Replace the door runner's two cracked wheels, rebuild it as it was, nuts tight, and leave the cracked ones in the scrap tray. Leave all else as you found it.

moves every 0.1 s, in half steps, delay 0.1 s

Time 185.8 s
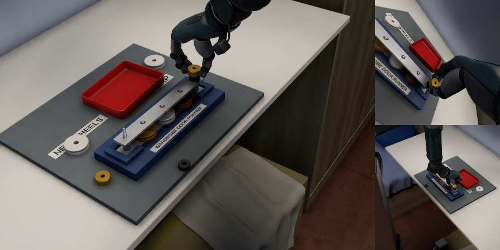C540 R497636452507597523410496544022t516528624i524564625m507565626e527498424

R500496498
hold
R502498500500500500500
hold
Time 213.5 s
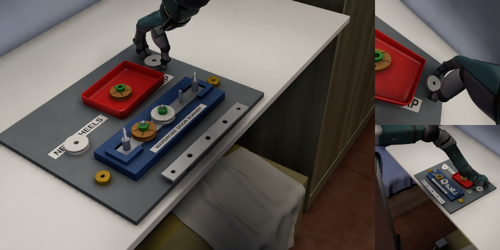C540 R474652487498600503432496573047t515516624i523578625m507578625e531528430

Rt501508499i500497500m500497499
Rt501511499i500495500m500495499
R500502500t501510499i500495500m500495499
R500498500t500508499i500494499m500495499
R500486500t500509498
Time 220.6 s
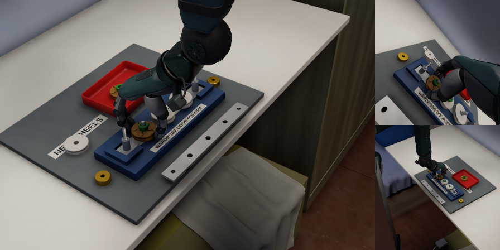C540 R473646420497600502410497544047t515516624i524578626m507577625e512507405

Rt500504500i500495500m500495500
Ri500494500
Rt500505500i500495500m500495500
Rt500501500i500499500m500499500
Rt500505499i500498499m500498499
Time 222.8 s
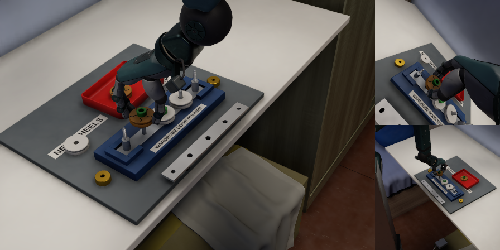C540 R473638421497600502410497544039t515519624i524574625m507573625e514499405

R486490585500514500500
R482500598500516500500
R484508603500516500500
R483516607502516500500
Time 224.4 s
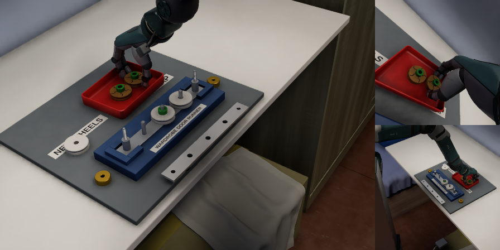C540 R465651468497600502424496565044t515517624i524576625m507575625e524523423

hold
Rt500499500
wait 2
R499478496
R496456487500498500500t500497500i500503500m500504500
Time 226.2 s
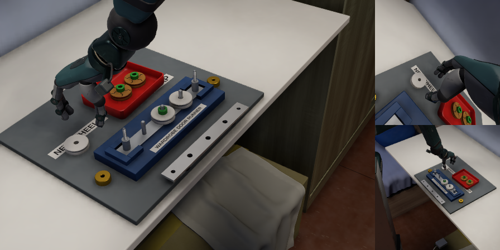C540 R444644425497600501408497539054t515513624i524581625m507582625e510514401

R491518479500496500500
hold
hold
hold
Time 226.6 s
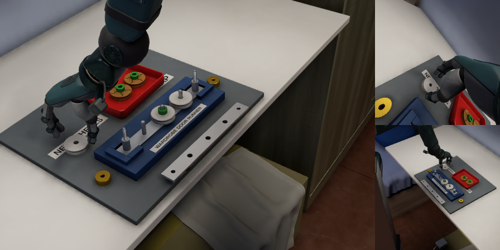C540 R441648419497600501406497535054t515513624i524581625m507582625e509518398

R500508500
R500516500
R500520500
R500518500t500504500i499497500m500496500
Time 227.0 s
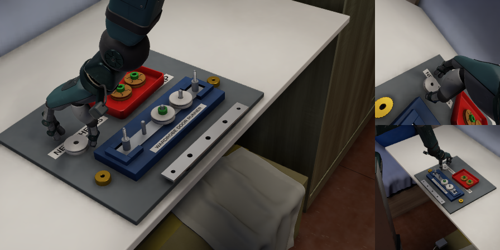C540 R441650419497600501406497535054t515513624i524581625m507582625e509519398

R500514500t501505500i499498500m499498500
R500508500t500503500i500497500m500496500
R500504500t500504500i500498500m500499500
Rt500499500i501500500
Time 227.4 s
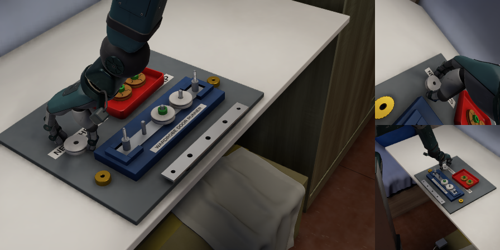C540 R441652419497600501406497535047t515516624i524578625m507578625e509522398

Rt500500499i500499500m500499500
Rt500505500i500495500m500495500
Rt500505500
Ri500495500m500495500
Rt500501500i500499500m500499500
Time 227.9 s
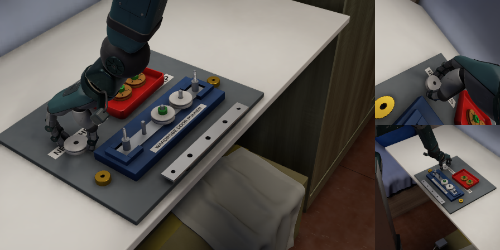C540 R441652419497600501406497535041t515518625i524574625m507574626e509522398

R500502500t500504499i500498499m500498499
Rt500509499i499496500m500497499
R500498500t501512498i499495499m500495498
R500486500m500496499
R500476500t501511498i499494499m500495499
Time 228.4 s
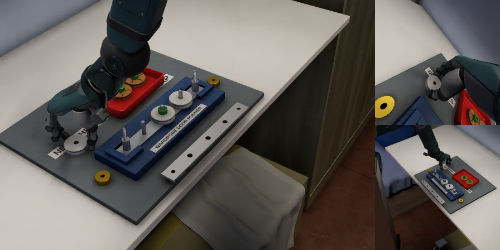C540 R441652419497600501406497535040t515519624i524574625m507573625e509522398

R500478500
hold
hold
hold
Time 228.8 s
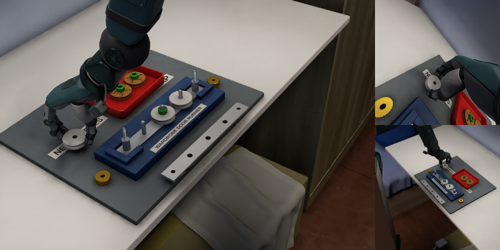C540 R441649419497600501406497535039t515519624i524574625m507574625e508519398

R508480501
R522458501500502500500
R544446502500504500500
R566448503500506500500
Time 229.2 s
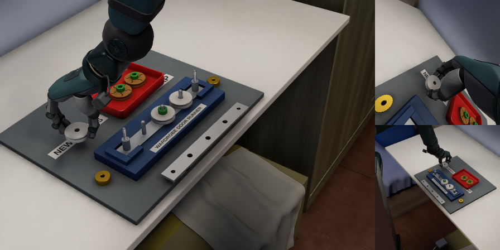C540 R444644419497600501407496536039t515519624i524574625m507573625e509514398

R582458503500506500500
R590470505500508500500
R592484505500508498500
R584496506500508498500
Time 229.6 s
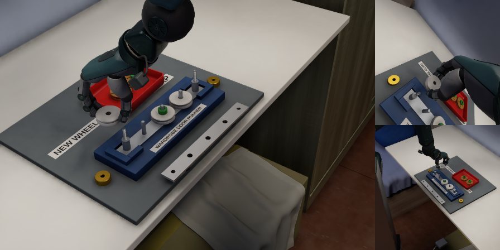C540 R461636420496600502409496540039t515519624i524574625m507573625e512500401

R564510505500506498500
R542518504500504500500
R520514503
R508508501
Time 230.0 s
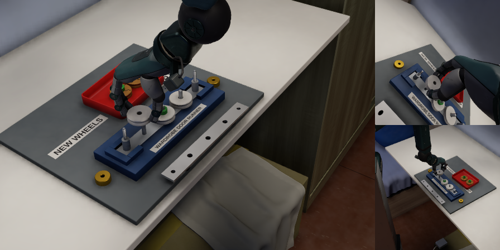C540 R473638420496600502410496544039t515519624i524574625m507573625e514499405

hold
R500500500
hold
R500502500498500498500
R500504500
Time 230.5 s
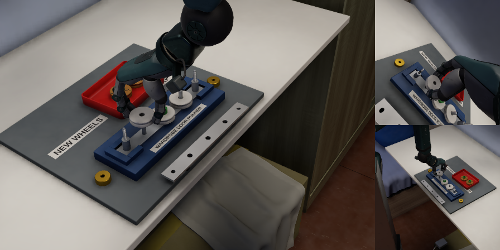C540 R473638421497600502410496544039t515519624i524574625m507573625e514499405

R500508500
R500514500
R500522500
R500528500
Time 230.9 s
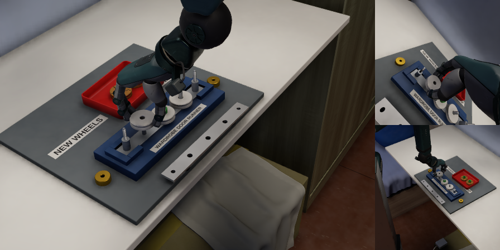C540 R473640421498600501410497544039t515519624i524574625m507573625e513501405

R500528500
R500526500
hold
R500506500
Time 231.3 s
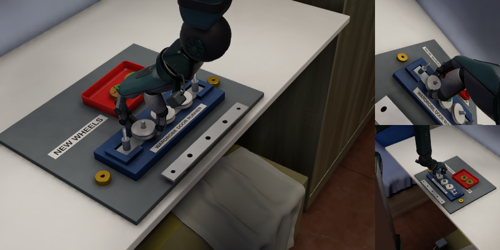C540 R473646420498600501410497544039t515519624i524574625m507573625e512506405

R500500500
hold
Rt500508499i500495499m500496499
Rt500503500i500498500m500499500
Rt500499500i500501500m500501500
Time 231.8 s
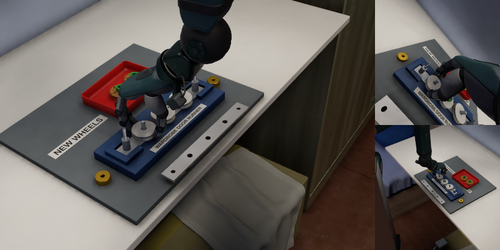C540 R473646420498600501410497544040t515519624i524574625m507573625e512507405

Rt500497500i500504500m500503500
Rt500495500i500505500m500505500
Rt500494500i500506500m500507500
Rt500496500m500505500
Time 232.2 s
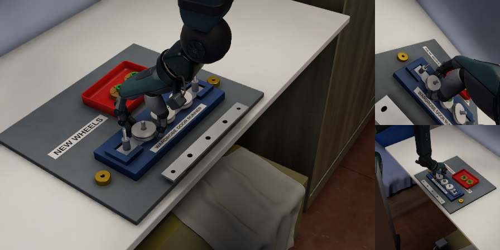C540 R473646420498600501410497544048t515515624i524578625m507577625e512507405

Ri500502500
R500496500
R500486500500500502500
R500476500
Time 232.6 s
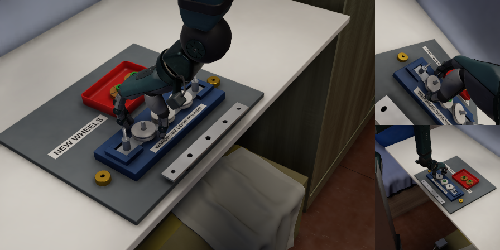C540 R473646420498600501410497544054t515512624i524581626m507581625e512507405

R500480500
R500490500500500500500
hold
hold
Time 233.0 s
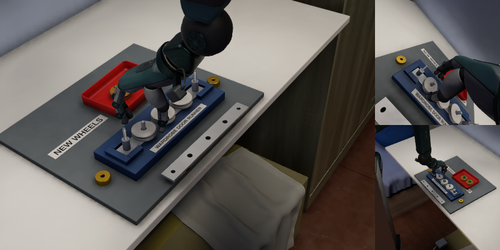C540 R473642420497600502410496544054t515512624i524581626m507581625e513503405

hold
Rt500498501i499504501m499495498
Rt500490501i497512501m498482489
Rt500482500i494520500m498469472
Rt500479498i494520497m500469458
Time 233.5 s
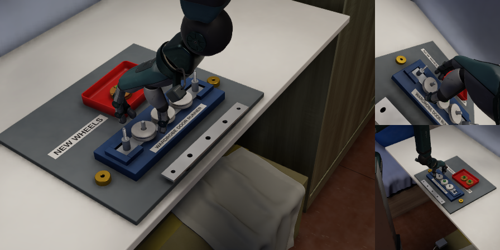C540 R473642420497600502410496544057t515507625i522589627m506569619e513503405

Rm499481465
Rt500492498m501492477
Ri498505498
Ri498505498m501500495
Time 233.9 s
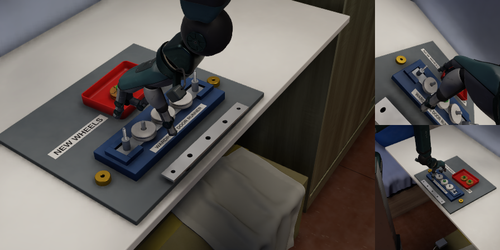C540 R473642420497600502410496544069t515488623i517601625m506544577e513503405

hold
Rt501502501i499499500
R499494508500502500500t500516501i499488501
R497484520500504500500t500516500
R494480531500506500500t500513498i500492499
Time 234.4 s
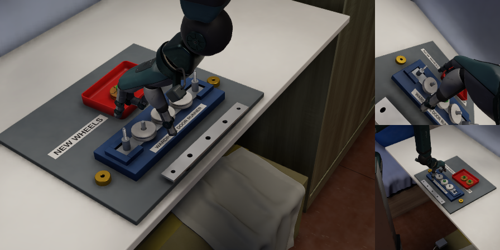C540 R473642421497600502410496544065t515492624i515598626m506544575e513503405

R492484539500506500500t500508493i500493491
R492490543500508500500t500511486i500491485
R494494544500508500500t501510485i501489483
R494496544500508500500t501511488i501490489
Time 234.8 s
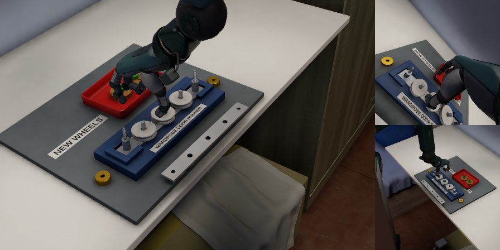C540 R471639429497600501413497549036t515512615i515582615m506544574e516501410

R494496544500506500500t502512494i502490495
R492498545500506500500t501510498i501491499
R494500546500506500500t500503500i500495500
R494502546500506500500i500497500
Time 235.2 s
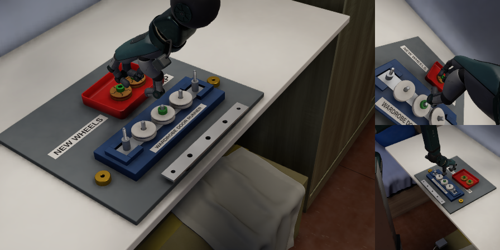C540 R470638438497600502415497553018t517524606i517570607m506544574e518502413

R494502544500506500500i500498500
R492502543500506500500t500501500
R492504543500506500500t500500499
R494506546500506500500t500503499i500496499m500500498
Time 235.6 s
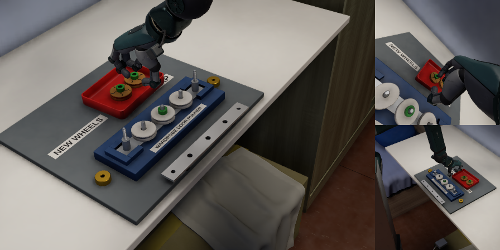C540 R469639446497600502418497557018t517523607i517568608m506544574e519503416

R494508544500506500500t500501500i500499500m500499500
R492508543500506502500t500503499i500497499m500500499
R494510544502506502500t501501500i500502500m500500501
R494512542500506500500
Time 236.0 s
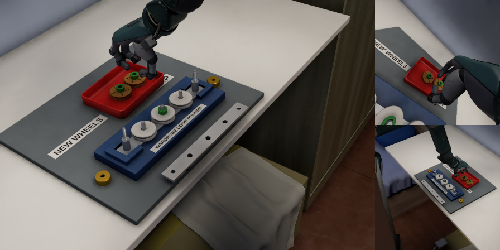C540 R467640455497600502420497560014t517525606i517566607m506543574e521507419

R494514542500504500500
R494516542500504500500
R492520539502504500500
R496524532500504500500
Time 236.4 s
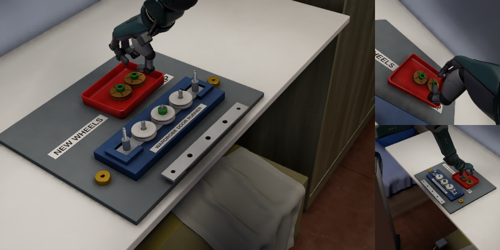C540 R466643463498600502423497563015t518526606i517567607m506544574e522513422

R496528526
R498522516
R499512508
R500502502500502502500
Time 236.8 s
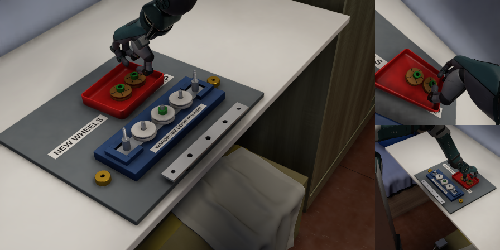C540 R464648469498600502424497565015t518526606i517568607m506544574e524520423

hold
R502500500500500500500
hold
R500500500
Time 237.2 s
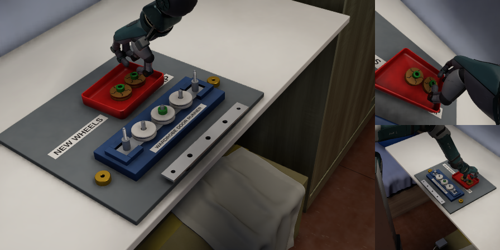C540 R465649469498600502424497565015t518526606i517568607m506544574e524520424

R500504498
R500512498
R500518500
R500520500t500501500i500499500
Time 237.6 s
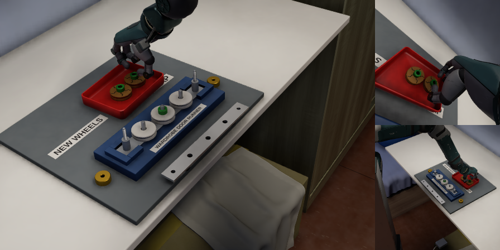C540 R465650469498600502424497565015t518526606i517568607m506544574e524521424

R500518500
R500512500t500503499i500497499m500500498
R500506500t500501500i500499500m499500500
Rt500503500i500498500m500500499
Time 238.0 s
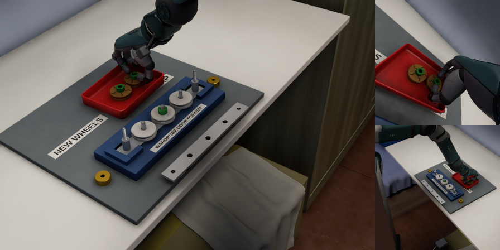C540 R465653469498600502424497565012t518528606i517566607m506544573e524525423

Rt500500501i500500501m500500501
R500500500t500502500i500498500m500500499
Rt500504498i501495498m500500497
Rt500505498i501494498
Rt500505499m500500497
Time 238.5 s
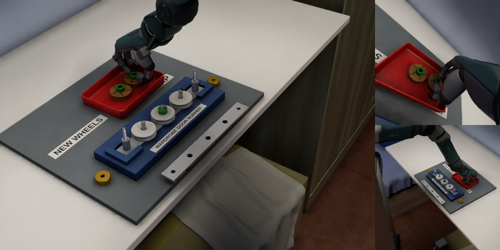C540 R465653469498600502424497565007t518531605i518563606m506544571e524526423

Ri500497499m500500497
Rt500503499i500497499m500500497
R500496500t501504499i501496499m500500497
R500484500m500500497
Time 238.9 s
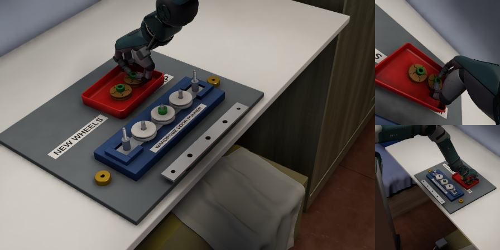C540 R465653469498600502424497565005t518533605i518561607m506544567e524525423

R500474500i501495499m500500497
R500480500t500505498m500500497
R500492500m500501498
Ri501494498m500501498
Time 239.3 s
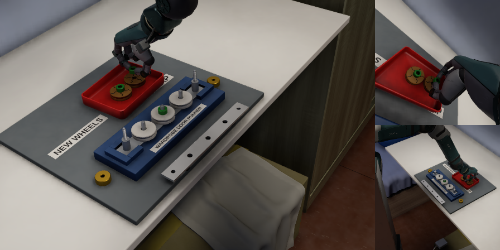C540 R465650469498600502424497565004t518533606i518561607m506544564e524522424

hold
R501494496502498500500
R503478482
R505462464500496500500
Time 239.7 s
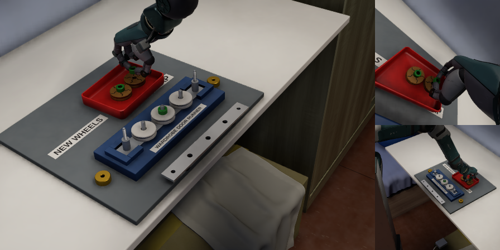C540 R465649468497600503424496564005t518533606i519561608m506545563e524521423

R511456439500492500500
R516460417500490500500
R518470402500488500500
R518480398498486500500
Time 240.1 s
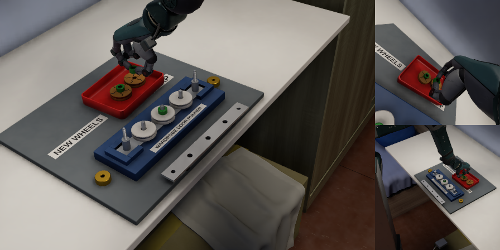C540 R468640453497600503419496559005t518533606i519561608m506545563e520507418

R519490396500484498500
R517496395500484500500
R516504397498484500500
R515512407498486500500
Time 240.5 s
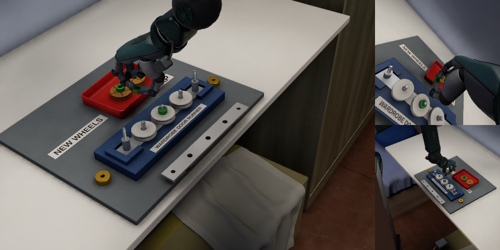C540 R471639432496600503413496550005t518533606i519561608m506545563e516501410

R512520429500488500500
R507522452500492500500
R501514476
R499506492
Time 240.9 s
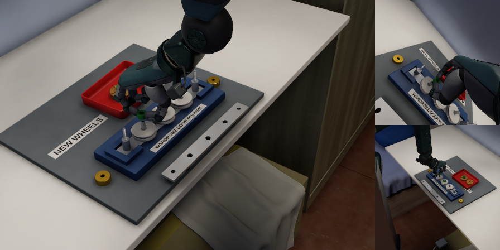C540 R473642422496600502410496544005t518533606i519561608m506545563e513503406

hold
hold
R500502500500500498500
R500506500
R500510500
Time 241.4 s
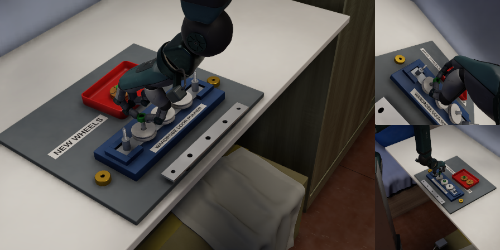C540 R473643421497600502410496544005t518533606i519561608m506545563e513504406

R500514500500500500500
R500520500
R500522500
R500516500
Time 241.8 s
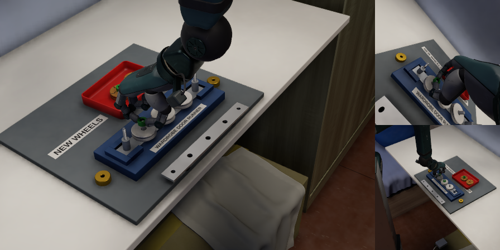C540 R473646421497600502410497544005t518533606i519560608m506545563e513507406

R500506500
hold
hold
Rt500503499i500497498
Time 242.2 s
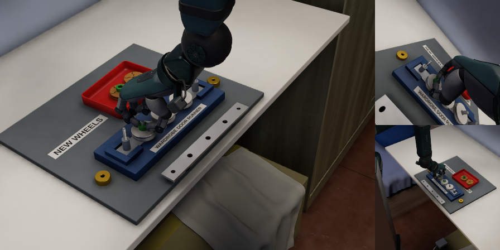C540 R473648421497600502410496544005t518533606i519560608m506545563e512509406

Rt500499500i500499500
Rt500498500i500502500
Rt500495501i500504500
Rt499494501i499506500m500499503
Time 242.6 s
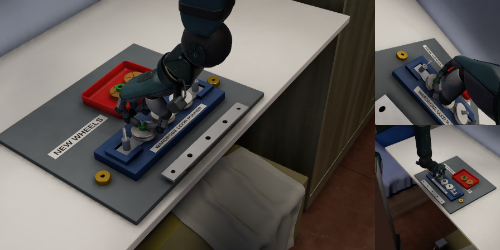C540 R473648421497600502410496544008t518531606i518562608m506545563e512509406

Rt499495500i499505500m500499506
Rt499498500
Rm500500506
R500486502m500500506
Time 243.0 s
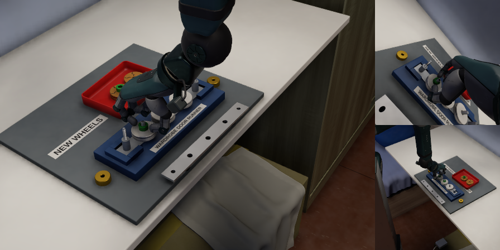C540 R473648421497600502410496544014t517526607i517567608m506544569e512509406

R497462504
R491444521500504500500m500500503
R481440546500508500500
R472454569500510500500
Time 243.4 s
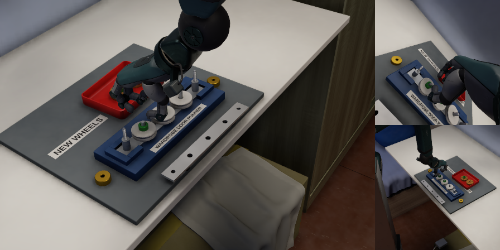C540 R472640424497600502411496546014t517526607i517567608m506543574e513503406

R464478586500512500500
R463504594500512498500
R463522594500512500500
R465534590500512500500
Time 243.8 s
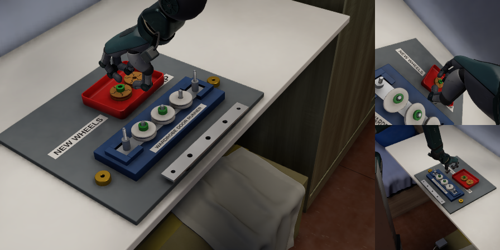C540 R464638443498600502416497554014t517526607i517567608m506543574e517503414

R468544582500510500500
R475548565500508500500
R484544542
R493532521502502502500
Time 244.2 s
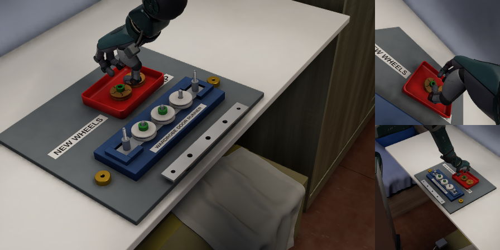C540 R459646456498600501419498558014t517526607i517567608m506543574e519514417

R499516510
hold
hold
hold
R500508498
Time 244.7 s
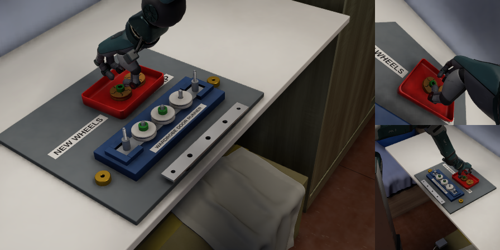C540 R458649458497600502419497559014t517526607i517567608m506543574e519520418

R502516498
R502520500
R500518502t500503500i500498500
R500516500t500503499i500497499
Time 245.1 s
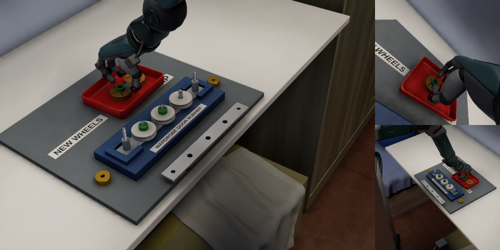C540 R458651458497600502419497559014t517526607i517567608m506543574e520522418

R500510500t500503500i500496500
R500504500t500501499i500498499
Rt500501500i500499500
Ri500498499
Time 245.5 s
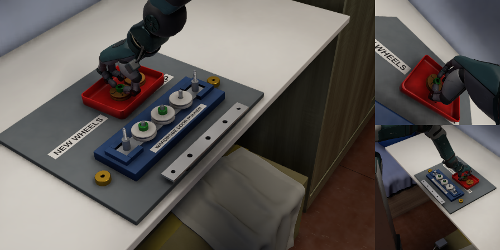C540 R458653458497600502419497559009t517530606i518564607m506543574e520525418

Rt501502499i501496499m500500497
Rt501504498i501494498
Rt501505498i501495498m500500497
R500498500i500496499m500500497
R500486500t500504499i500496499m500500497
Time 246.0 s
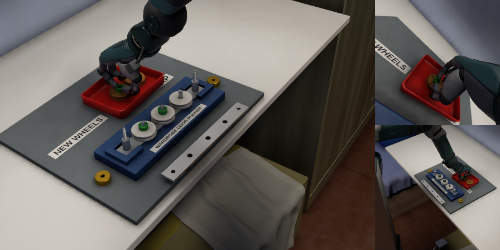C540 R458654458497600502419497559005t518532605i518561606m506543571e520525418

R500474500t500504499m500500497
R500476500t500505499i501495498m500500497
Ri501494498m500500497
Rm500500497
